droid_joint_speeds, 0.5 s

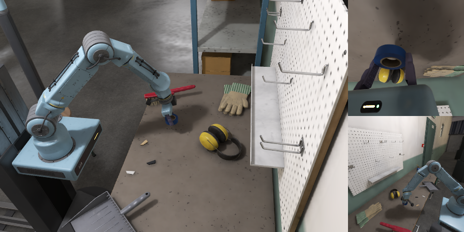R joints -21 42 13 104 -39 31 40, 538 267 88, 20 3 -98, -17 98 0, 59. Torso joints 532. Base. Camera 832 -756 1024, -20 72 -67, 98 20 -8

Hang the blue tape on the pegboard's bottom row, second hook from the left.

[0.00, 0.00, 0.00, 0.00, 0.00, 0.00, 0.00, 0.31, 0.085, 0.000, 0.000, 0.000]
